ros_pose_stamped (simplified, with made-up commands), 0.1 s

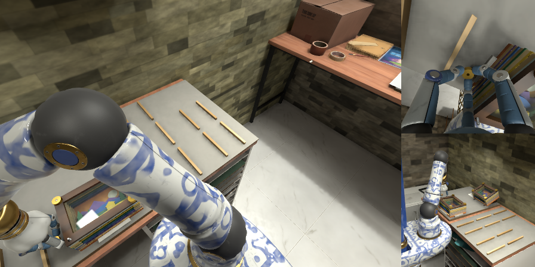R 350 345 55, 1 0 -100, 2 -100 0, 19, tips 0 -17 146, 15 9 147, -16 9 146. Base. Camera 0 103 663, 50 -40 -77, -63 -78 0
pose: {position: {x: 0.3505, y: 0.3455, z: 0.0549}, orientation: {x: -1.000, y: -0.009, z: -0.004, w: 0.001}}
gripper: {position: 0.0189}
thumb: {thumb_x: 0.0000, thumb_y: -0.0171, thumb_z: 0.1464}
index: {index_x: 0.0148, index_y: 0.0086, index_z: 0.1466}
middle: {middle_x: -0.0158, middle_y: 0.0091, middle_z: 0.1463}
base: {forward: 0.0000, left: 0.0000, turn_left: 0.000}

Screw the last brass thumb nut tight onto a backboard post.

pose: {position: {x: 0.3504, y: 0.3455, z: 0.0584}, orientation: {x: -1.000, y: -0.009, z: -0.003, w: 0.001}}
gripper: {position: 0.0041}
thumb: {thumb_x: 0.0000, thumb_y: -0.0083, thumb_z: 0.1424}
index: {index_x: 0.0038, index_y: 0.0022, index_z: 0.1408}
middle: {middle_x: -0.0050, middle_y: 0.0027, middle_z: 0.1410}
base: {forward: 0.0001, left: 0.0000, turn_left: 0.000}
